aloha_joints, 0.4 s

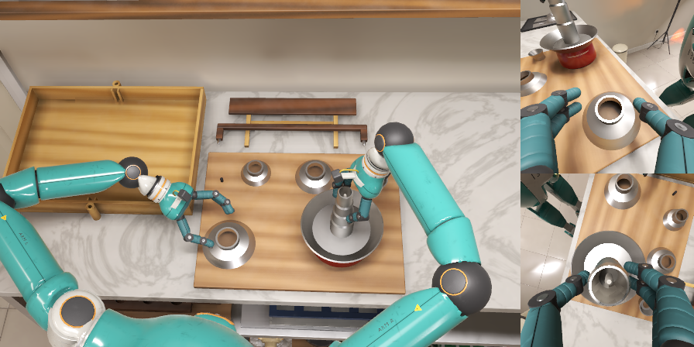R joints 144 75 -112 90 140 -84 4, 485 -209 1064, -17 30 -94, 86 51 1, 47, tips 0 -33 146, 12 31 147, -12 31 147. L joints 99 85 -82 121 150 -39 8, 407 76 963, -10 -84 -53, -97 20 -13, 74, tips 0 46 145, 12 -45 146, -12 -45 146. Torso joints 413. Base. Camera -143 -283 2282, 46 20 -86, 28 -96 -7
[1.728, 1.483, -1.437, 2.108, 2.610, -0.685, 0.133, 0.58, 0.000, 0.046, 0.145, 0.012, -0.045, 0.146, -0.012, -0.045, 0.146, 2.520, 1.317, -1.955, 1.576, 2.435, -1.475, 0.071, 0.37, 0.000, -0.033, 0.146, 0.012, 0.031, 0.147, -0.012, 0.031, 0.147, 0.413, 0.000, 0.000, 0.000]

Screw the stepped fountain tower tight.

[1.728, 1.484, -1.437, 2.108, 2.610, -0.685, 0.133, 0.59, 0.000, 0.046, 0.145, 0.012, -0.045, 0.146, -0.012, -0.045, 0.146, 2.431, 1.127, -1.849, 1.395, 2.366, -1.750, -0.646, 0.37, 0.000, -0.032, 0.146, 0.012, 0.031, 0.147, -0.012, 0.031, 0.147, 0.413, 0.000, 0.000, 0.000]
